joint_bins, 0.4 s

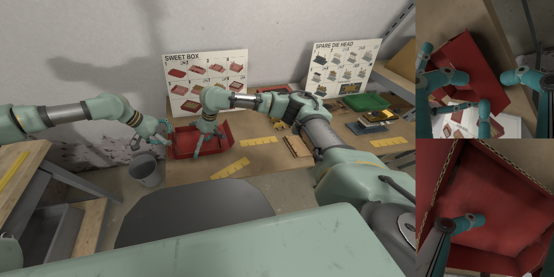R joints 74 26 -85 99 108 -99 12, 486 -63 857, 0 14 -99, -1 99 14, 130, tips 0 -8 143, 92 54 132, -91 53 133. L joints 90 43 -106 105 119 -56 -21, 484 100 900, 1 -51 -86, -1 86 -51, 48, tips 0 32 133, 28 -16 133, -27 -16 133. Torso joints 366. Base. Head -10 53. Camera 99 -12 1392, 59 -10 -80, -17 -99 0

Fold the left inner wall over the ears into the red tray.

128 128 128 128 128 128 128 207 128 128 128 128 128 128 128 128 128 116 117 133 124 118 143 129 86 128 128 128 128 128 128 128 128 128 128 128 128 128 128 128
